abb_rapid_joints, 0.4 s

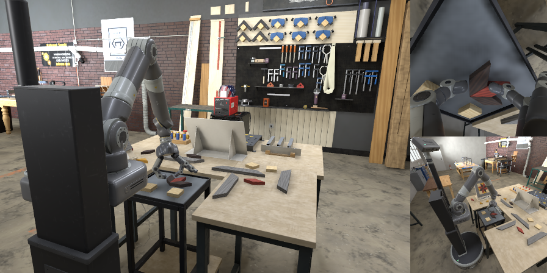R joints -7 38 3 113 -32 48 57, 506 19 23, -16 -22 -96, 71 -70 4, 40, tips 0 -33 158, 30 124 158, 0 30 160, -30 125 157. Torso joints 800. Base. Camera -596 -610 543, 90 36 -24, 38 -93 1
MoveAbsJ [-6.6,38.3,3.0,112.8,-32.0,48.5,57.2], vmax, fine, tool0;
g_MoveTo 40.2;
Set_thumb [0.0,-33.1,158.4];
Set_index [30.3,124.0,157.7];
Set_middle [0.0,30.5,160.3];
Set_ring [-30.3,124.8,156.9];
Set_torso [800.2];
Set_base [0.0,0.0,0.0];

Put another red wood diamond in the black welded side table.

MoveAbsJ [-7.8,35.2,3.1,114.3,-31.2,50.4,58.7], vmax, fine, tool0;
g_MoveTo 42.2;
Set_thumb [0.0,-34.1,158.4];
Set_index [30.3,124.7,157.0];
Set_middle [0.0,30.9,160.2];
Set_ring [-30.3,124.5,157.3];
